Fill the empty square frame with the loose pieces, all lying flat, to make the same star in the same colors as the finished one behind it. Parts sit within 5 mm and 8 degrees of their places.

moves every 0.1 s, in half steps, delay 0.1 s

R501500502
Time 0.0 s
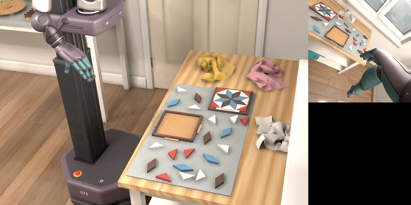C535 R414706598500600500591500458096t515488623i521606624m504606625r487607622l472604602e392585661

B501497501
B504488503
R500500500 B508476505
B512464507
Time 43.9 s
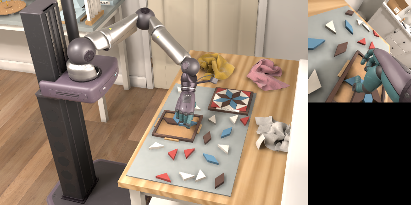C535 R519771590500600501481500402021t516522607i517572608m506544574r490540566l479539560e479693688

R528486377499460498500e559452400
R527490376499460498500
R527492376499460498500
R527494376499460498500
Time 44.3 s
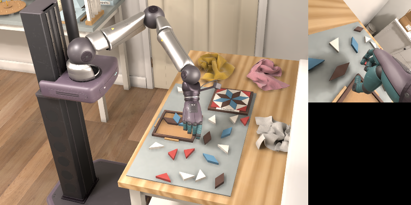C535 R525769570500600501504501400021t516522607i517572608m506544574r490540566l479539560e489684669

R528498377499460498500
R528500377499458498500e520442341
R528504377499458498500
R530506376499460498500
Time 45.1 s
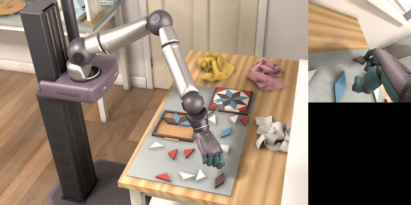C535 R536772528499600500550501413021t516522607i517572608m506544574r490540566l479539560e491671615

R515514441499478498500e485522423
R508510470e491516460
Re497508485
hold
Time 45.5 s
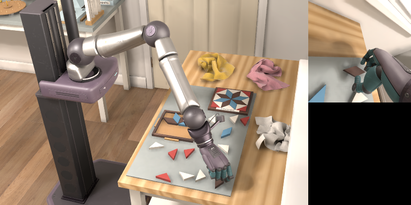C535 R538774517499600500560500420021t516522607i517572608m506544574r490540566l479539560e489673605

hold
hold
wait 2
R498500504
hold
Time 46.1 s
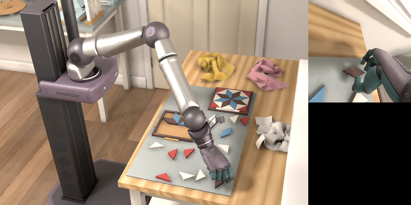C535 R538774518500600500560500420021t516522607i517572608m506544574r490540566l479539560e489673605

hold
R498498501
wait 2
R498512501
R498526501
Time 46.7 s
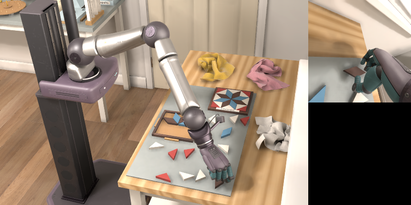C535 R538774518500600500560500420021t516522607i517572608m506544574r490540566l479539560e489673605

R497532500
R499524498
R498514501
R498506501
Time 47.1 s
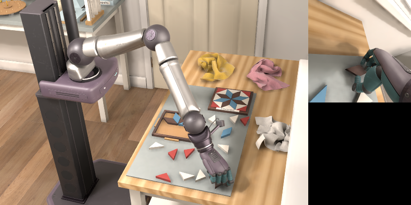C535 R538779518500600500560500420021t516522607i517572608m506544574r490540566l479539560e489676603

hold
Rt501505500i501495500
hold
Ri501495500
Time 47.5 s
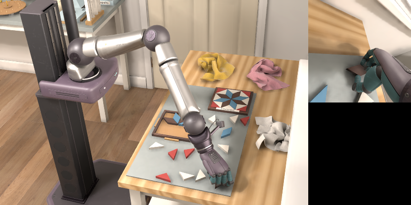C535 R538780518500600500560500420016t517525607i517569608m506544574r490540566l479539560e489676603

Rt500499500i500499500
Rt500500499i500498499m500500499l500500499
Ri500497498m500500497r500500497l500500497
Rt500503499i500496499
R498498501m500500497r500500497l500500497
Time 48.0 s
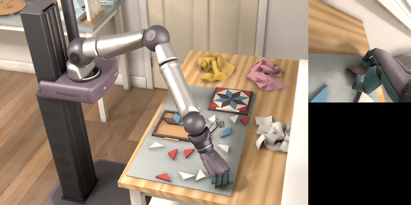C535 R538780518500600500560500420016t517525606i517567607m506544572r490540563l479539557e489676603

Rm500500497r500500497l500500498
Rt500503499m500500497l500501498
Rm500500497r499501498
Rt500502499r499501498l500501498
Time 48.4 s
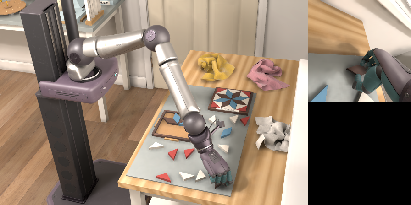C535 R538779518500600500560500420015t517526606i517567608m506544568r490541560l478540555e489676603

hold
R498496501
R498488501
R498480501
R497472500
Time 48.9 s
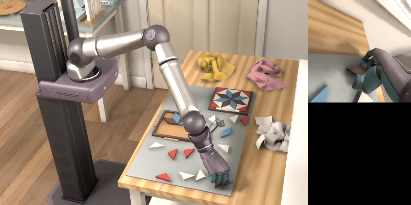C535 R538778518500600500560500420015t517526606i517567608m506544567r490541559l478540553e489675604

R494470509502496499500
R490470524502486499500e483458497
R482474544502476499500
R476478563500466500500
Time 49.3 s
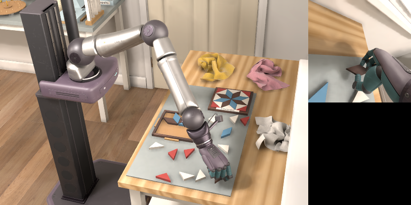C535 R537773521500600501565500424015t517526606i517567608m506544567r490541559l478540553e486668603

R472480578500458500500
R471482587500454500500
R472484588500452500500e430428464
R470486590500452500500e442444477
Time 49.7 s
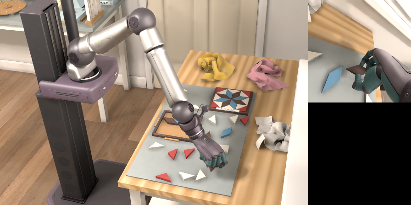C535 R533771535500600501582500443015t517526606i517567608m506544567r490541559l478540553e474653596

R470490590500454500500e457456491
R469492588500454500500e468464500
R469494588500454500500e476470507
R469496588500452500500
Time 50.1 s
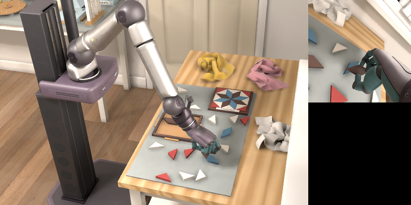C535 R528769550500600500594500467015t517526606i517567608m506544567r490541559l478540553e468646596

R467500589500454500500
R470500590500454500500
R469502588500454500500
R469504588500454500500
